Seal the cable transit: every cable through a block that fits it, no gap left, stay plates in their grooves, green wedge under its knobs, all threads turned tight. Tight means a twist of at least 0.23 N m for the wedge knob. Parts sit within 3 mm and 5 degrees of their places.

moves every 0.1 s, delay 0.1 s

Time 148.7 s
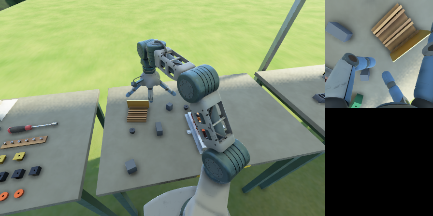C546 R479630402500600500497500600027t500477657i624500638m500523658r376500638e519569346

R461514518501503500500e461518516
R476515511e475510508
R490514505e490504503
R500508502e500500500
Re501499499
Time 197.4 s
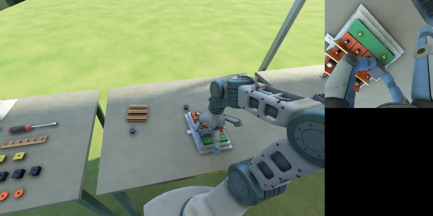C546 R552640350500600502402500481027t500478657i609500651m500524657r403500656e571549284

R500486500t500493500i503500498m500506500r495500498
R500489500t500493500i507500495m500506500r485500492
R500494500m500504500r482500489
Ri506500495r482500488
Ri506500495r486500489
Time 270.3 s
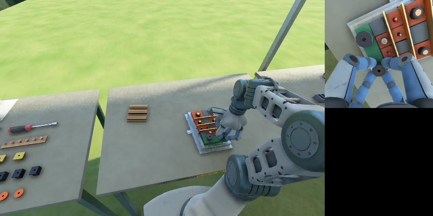C546 R572642348499600500593501538023t500479657i521500657m500522657r478500657e565550282

R501500501500554500500
R502500501500554500500m501486493r514500494
R501500500500554499500e492501501
R501500500500553499500
R501500500500553500500
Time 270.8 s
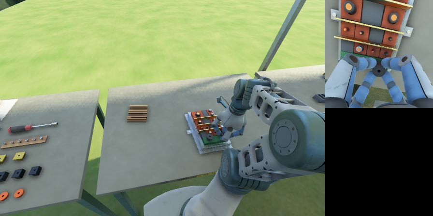C546 R572642348500600500583500445023t500479657i521500657m500522657r478500657e560550282

R501500500500554500500
R501500500500550500500
R501500500500532500500
hold
R501500500500502500500
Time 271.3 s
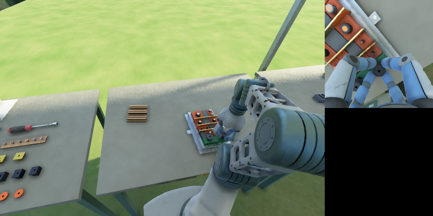C546 R572642348500600500521500402023t500479657i521500657m500522657r478500657e555551283

hold
hold
R501500500500494499500t500505498i493500497m500493497r507500497
R501500500500485499500t500499500i501500500m500499500r501500500e508500498
R501500500500467500500t500498500i502500500m500502500r498500500
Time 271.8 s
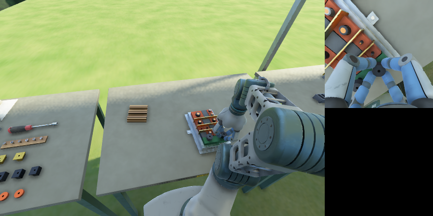C546 R572642348500600500526500403024t500479657i521500657m500522657r478500657e556551283

R501500500500451500500t500496500i504500500m500504500r496500500
R500500500500443500500t500494500i506500500m500506500r495500500
R499500500500441500500t500494500r495500499
R500500500500441500500t500496500m500503500r497500500
R500500500500442500500t500499500m500501500r499500500e515498499
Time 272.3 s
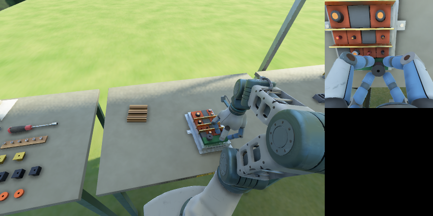C546 R572642348500600500592500461037t500472657i527500657m500528657r472500657e562550282

R500500500500442500500
R500500499500442500500
R500499500500442500500i501500500
R500500500500442500500
R500500500500442500500
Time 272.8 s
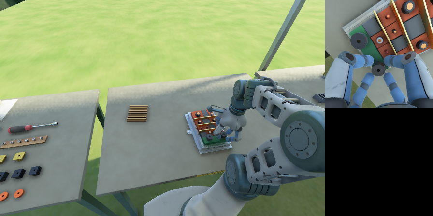C546 R572642348500600500585500552038t500472657i528500657m500528657r471500657e567549281

R500500500500442500500
R500500500500442500500
R500500500499442500500
R500500500500442500500
R500500500500442500500
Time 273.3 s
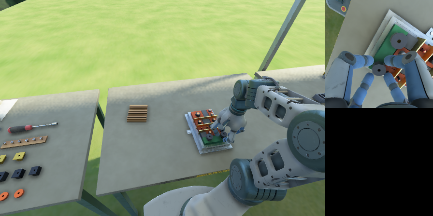C546 R572642348500600500486500599038t500472657i529500657m500528657r471500657e570549281

R500500500500442500500
R500500501500442500500
R500500500500442500500
R500500499500441500500
R500500500500442500500
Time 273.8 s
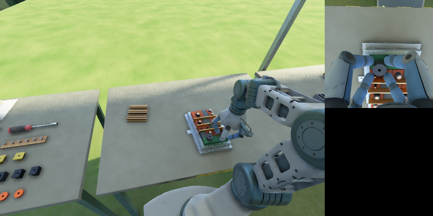C546 R573642348500600500407500537038t500472657i529500657m500528657r471500657e572549282

R500500501501442500500
R500500500501442500500
R500499499500442500500
R500499500500442500500
R500500501500445500500
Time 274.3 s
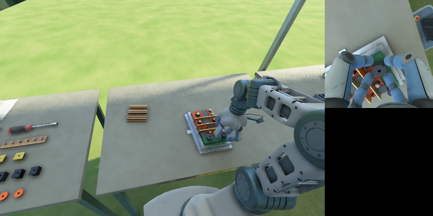C546 R573642348500600500422499437038t500472657i529500657m500528657r471500657e573549282

R500500500500465500500
R500500499500487500500
hold
R500500500
hold
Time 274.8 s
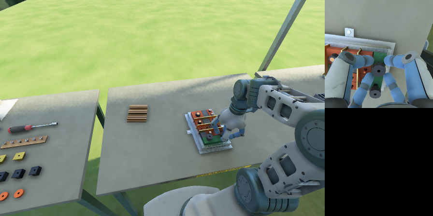C546 R573642348500600500454500411038t500472657i529500657m500528657r471500657e573549282

R500500500500501500500t500504500i491500500m500496500r505500500
R500500500500503500500
R500500500500507500500t500504500i496500500m500496500
R500500500500512500500t500504500i496500500m500496500r505500500
R500500500500523500500t500504500i501500500m500496500r505500500
R500500500500539500500t500499500i499500500m500499500r501500500e502500500
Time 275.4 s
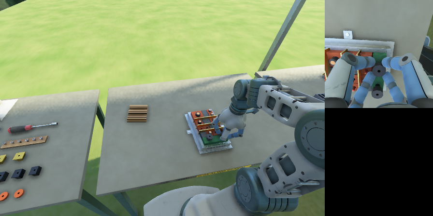C546 R573642348500600500442499418028t500477657i522500657m500524657r476500658e573549282

R500500500500549499500t500506497i488500495m500489495r512500495
R500501500500553499500t500513493i477500488m500478488r522500488
R500501501500554500500t500518490i471500483m500471483r530500482
R500500501500554500500t500516491i472500483
R500499501500553500500r528500483
